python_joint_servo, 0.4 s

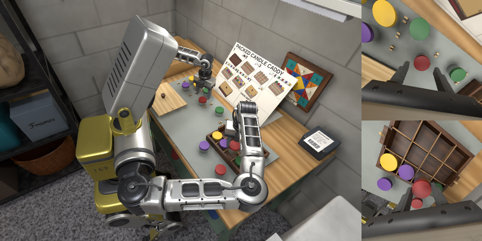R joints 96 19 -88 89 -84 94 7, 453 -36 114, 0 0 -100, 89 -45 0, 46. L joints 114 65 -116 102 -81 84 -107, 433 341 85, 1 0 -100, 62 -78 0, 62. Torso joints 356. Base. Camera 117 -467 818, 15 65 -74, 97 -23 -1
right.servo_j([1.679, 0.330, -1.542, 1.550, -1.469, 1.634, 0.117])
right.gripper.move(0.046)
left.servo_j([1.994, 1.136, -2.030, 1.779, -1.419, 1.462, -1.874])
left.gripper.move(0.062)
torso.move(0.356)
base.move(0.000, 0.000, 0.000)

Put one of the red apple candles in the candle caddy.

right.servo_j([1.609, 0.333, -1.586, 1.560, -1.533, 1.566, 0.121])
right.gripper.move(0.036)
left.servo_j([1.939, 1.136, -2.043, 1.781, -1.452, 1.404, -1.869])
